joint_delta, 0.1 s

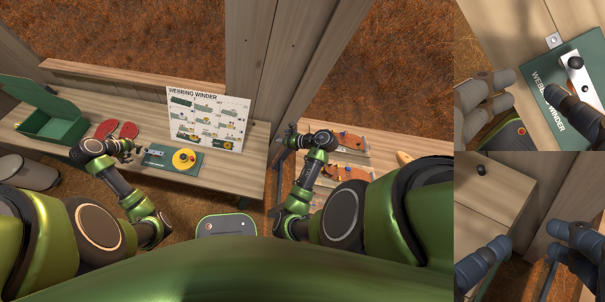R joints 30 -3 121 -129 105 -134, 522 -320 921, 72 2 -69, 21 -96 20, 30, tips 0 -24 146, 12 23 147, -12 23 147. L joints 37 3 123 40 -103 107, 455 421 921, 20 18 -96, 67 -74 0, 24, tips 0 21 145, 12 -20 147, -12 -20 146. Torso joints 597. Base. Head -4 62. Camera 96 -4 1584, 47 -3 -88, -7 -100 0

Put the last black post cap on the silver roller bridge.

R429568417482516453500t500500500i500500500m500500500 L576415581533525360501t500500500i500499500m500500500
